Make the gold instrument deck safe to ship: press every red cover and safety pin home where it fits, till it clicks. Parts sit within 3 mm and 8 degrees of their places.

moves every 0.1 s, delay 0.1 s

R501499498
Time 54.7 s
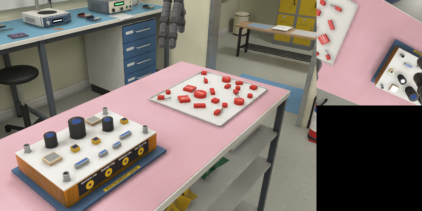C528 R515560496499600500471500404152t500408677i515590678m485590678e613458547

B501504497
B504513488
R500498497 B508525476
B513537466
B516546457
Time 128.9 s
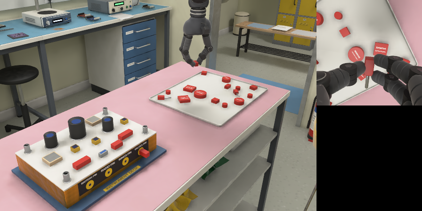C528 R537602550500600501404500471010t500483675i515516678m485514678e639481551

R476487439499491500500e472493499
R476487440499491500500e464482497
R476490440499492500500e462483496
R476492440499492500500e461491495
R477494440499491500500e460497494
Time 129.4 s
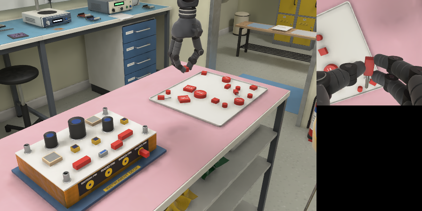C528 R524596518499600501410500456010t500483675i515516678m485514678e620474549

R477496440499491500500e458501493
R476497439499492500500e455501491
R476499440499492500500e452503488
R477501440499491500500e452504486
R477503440499491500500e450505483
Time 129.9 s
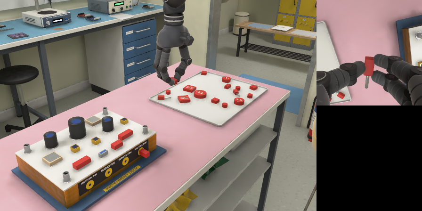C528 R511596487500600501419500442010t500483675i515516678m485514678e593473543

R477506440499492500500e451507482
R477509441499492500500e449510478
R477512442500492500500e449512476
R478516443500492501500e451516474
R479520443499492501500e453519472
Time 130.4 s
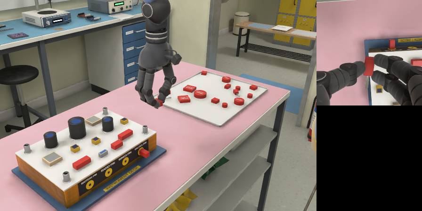C528 R498603455500600501428501430010t500483675i515516678m485514678e564478530

R479525447499492501500e456522471
R481532451500493500500
R484539456500494501500
R487544464500495501500
R493543477500497501500e483533483
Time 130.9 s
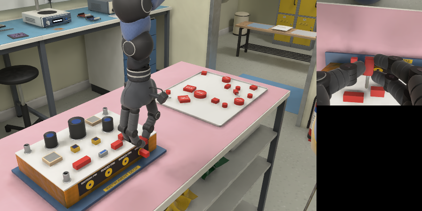C528 R488622431500600500437501422010t500483675i515516678m485514678e541493513

R497538488e491527489
R499528495
R501518498
R500508499500499501500
hold
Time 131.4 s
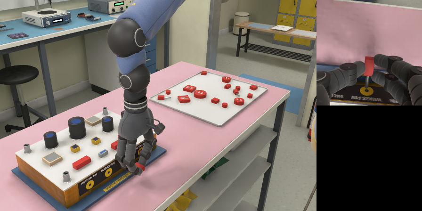C528 R487636428500600500439500421010t500483675i515516678m485514678e538503509

hold
hold
R498500501499501501500
R497500502498501501500
R496500503
R496499503
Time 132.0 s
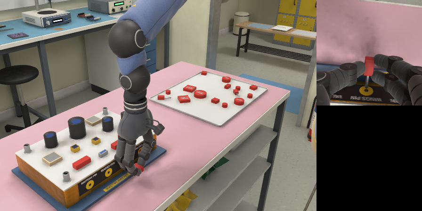C528 R486636429499600499438498421010t500483675i515516678m485514678e540504511

R495499503
R494498503
R494499504
R494499504
R495499504
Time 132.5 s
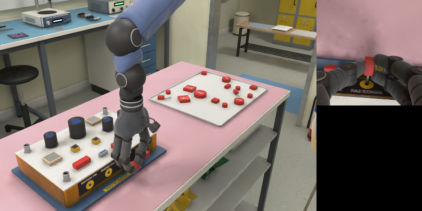C528 R483636431499600498438498421010t500483675i515516678m485514678e540503511

R495499504
hold
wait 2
Rt500511495i500492497m500490496
Rt500501500i500499500m500499500
Rt500499500i500501500m500501500
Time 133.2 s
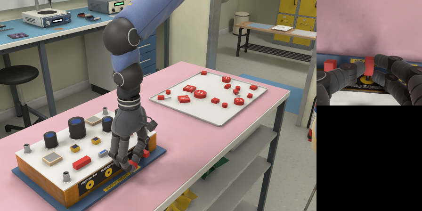C528 R482636432499600498438498421011t500482676i515517678m485515678e541503511

Rt500497500i500503500m500503500
Rt500497500i500504500m500503500
Rt500494500i500506500m500507500
Rt500496500m500508500
Rt500497500m500508500
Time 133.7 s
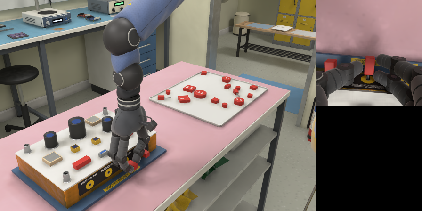C528 R482636433499600498438498421023t500476676i515523678m485521678e541503511

Rm500506500
Rt500499501m500504500
R502499497m500503500
R506499493
R511499489500499500500m500499500e500501500
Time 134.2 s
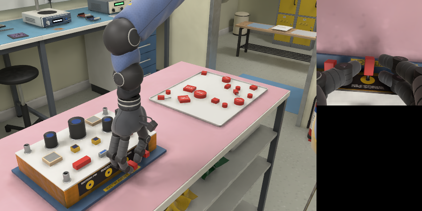C528 R483636432499600498438498421029t500475677i515524678m485528678e541504511

R515499487500498500500m500497500
R516499487500496500500
R515499489500495500500m500497500
R513500494500494500500
R512502501500494500500m500499500
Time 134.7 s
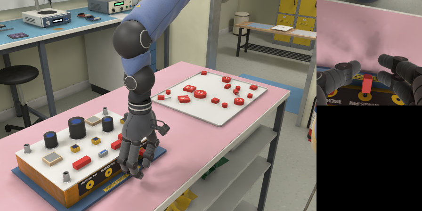C528 R490636426498600498444498417027t500475677i515524678m485524678e541504511

R510502507500495500500e508498508
R508500509500496500500e509497509
R505499508e508497508
R501499506
R497499505
